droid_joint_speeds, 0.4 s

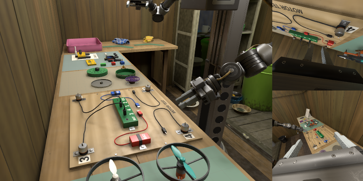R joints 21 48 -5 133 -60 11 -113, 424 -163 441, 25 94 -25, 97 -24 7, 110. L joints -41 43 8 102 -6 -4 49, 347 507 97, 83 -7 -56, 1 99 -11, 27. Torso joints 929. Base. Camera 611 1132 449, -13 -90 -41, -99 14 0

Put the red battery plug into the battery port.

[0.00, 0.00, 0.00, 0.01, 0.00, -0.01, 0.01, 0.00, 0.58, 0.40, -0.46, -0.53, -0.49, 0.68, -0.33, 0.76, 0.000, 0.000, 0.000, 0.000]
